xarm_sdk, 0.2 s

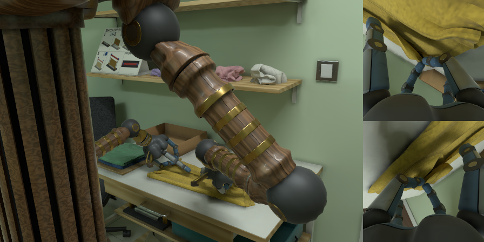R 535 -190 50, 71 11 -70, 69 11 72, 0, tips 0 -10 174, 116 0 177, 0 9 174, -116 0 177. L 599 141 35, 66 -28 -70, -64 27 -72, 0, tips 0 9 174, 128 0 172, 0 -8 173, -124 0 174. Base. Camera -436 -726 617, 75 59 -28, 61 -79 -4
right.set_servo_cartesian([535.3, -189.6, 50.2, 134.1, 0.2, 98.8])
right.set_gripper_position(0)
right.move_thumb(0.0, -9.7, 174.0)
right.move_index(115.7, 0.0, 176.8)
right.move_middle(-0.3, 9.1, 173.8)
right.move_ring(-115.8, 0.1, 176.9)
left.set_servo_cartesian([598.8, 140.5, 34.9, -134.3, 0.0, -112.9])
left.set_gripper_position(0)
left.move_thumb(0.0, 9.3, 173.7)
left.move_index(127.7, 0.0, 172.0)
left.move_middle(-0.1, -8.4, 173.3)
left.move_ring(-123.8, 0.2, 174.3)
base.move(0.0, 0.0, 0.0)

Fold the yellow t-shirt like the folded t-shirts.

right.set_servo_cartesian([533.3, -190.1, 49.3, 134.1, 0.2, 98.8])
right.move_thumb(0.0, 3.6, 164.8)
right.move_index(116.4, 0.0, 176.3)
right.move_middle(-0.1, -13.4, 157.3)
right.move_ring(-116.2, 0.1, 177.3)
left.set_servo_cartesian([598.2, 139.9, 35.4, -134.3, 0.0, -112.9])
left.move_thumb(0.0, -4.1, 164.7)
left.move_index(128.6, 0.0, 171.4)
left.move_middle(0.3, 13.5, 157.1)
left.move_ring(-129.4, 0.2, 170.5)
base.move(-0.1, 0.0, 0.0)
